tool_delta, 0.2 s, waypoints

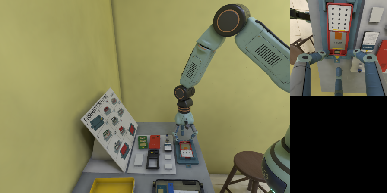R 170 526 799, 0 100 -1, -85 1 53, 59, tips 0 -36 147, 29 17 147, -36 21 147. Base. Camera 573, -2 34 94, 100 6 0

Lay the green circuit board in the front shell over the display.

R511523488500500492537t500481500i519510500m487507500
